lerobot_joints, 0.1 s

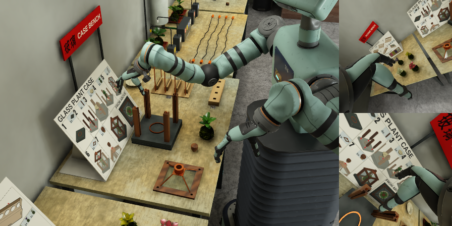R joints 64 2 -2 76 29 -128 76, 632 -134 218, -3 -9 -100, 94 -35 0, 81, tips 13 -10 103, 18 87 105, 3 90 105. L joints -17 91 57 124 126 -104 64, 353 406 369, 0 0 -100, -100 0 0, 81, tips 13 10 103, 18 -89 104, 3 -89 105. Torso joints 260. Base. Camera 560 1046 1007, -5 -79 -61, -100 8 -2
{"right_j1.pos": 63.9, "right_j2.pos": 1.9, "right_j3.pos": -1.9, "right_j4.pos": 75.9, "right_j5.pos": 29.5, "right_j6.pos": -128.2, "right_j7.pos": 75.8, "right_grip.pos": 100, "right_thumb_x.pos": 13.2, "right_thumb_y.pos": -10.3, "right_thumb_z.pos": 103.1, "right_index_x.pos": 17.6, "right_index_y.pos": 86.7, "right_index_z.pos": 105.0, "right_middle_x.pos": 3.2, "right_middle_y.pos": 89.7, "right_middle_z.pos": 105.1, "left_j1.pos": -16.5, "left_j2.pos": 90.9, "left_j3.pos": 57.4, "left_j4.pos": 123.8, "left_j5.pos": 125.6, "left_j6.pos": -104.4, "left_j7.pos": 64.2, "left_grip.pos": 100, "left_thumb_x.pos": 12.7, "left_thumb_y.pos": 10.3, "left_thumb_z.pos": 103.3, "left_index_x.pos": 17.8, "left_index_y.pos": -89.0, "left_index_z.pos": 104.3, "left_middle_x.pos": 3.5, "left_middle_y.pos": -89.5, "left_middle_z.pos": 105.3, "t1.pos": 260.1, "forward.pos": 0.0, "left.pos": 0.0, "turn_left.pos": 0.0}

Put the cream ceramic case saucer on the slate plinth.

{"right_j1.pos": 62.4, "right_j2.pos": 6.4, "right_j3.pos": 0.8, "right_j4.pos": 78.9, "right_j5.pos": 32.3, "right_j6.pos": -130.1, "right_j7.pos": 71.4, "right_grip.pos": 100, "right_thumb_x.pos": 12.8, "right_thumb_y.pos": -10.1, "right_thumb_z.pos": 103.7, "right_index_x.pos": 17.8, "right_index_y.pos": 89.1, "right_index_z.pos": 103.9, "right_middle_x.pos": 3.2, "right_middle_y.pos": 89.8, "right_middle_z.pos": 105.1, "left_j1.pos": -16.5, "left_j2.pos": 91.0, "left_j3.pos": 57.5, "left_j4.pos": 123.8, "left_j5.pos": 125.7, "left_j6.pos": -104.4, "left_j7.pos": 64.3, "left_grip.pos": 100, "left_thumb_x.pos": 12.7, "left_thumb_y.pos": 10.3, "left_thumb_z.pos": 103.3, "left_index_x.pos": 17.8, "left_index_y.pos": -89.0, "left_index_z.pos": 104.3, "left_middle_x.pos": 3.5, "left_middle_y.pos": -89.5, "left_middle_z.pos": 105.3, "t1.pos": 260.0, "forward.pos": 0.0, "left.pos": 0.0, "turn_left.pos": 0.0}
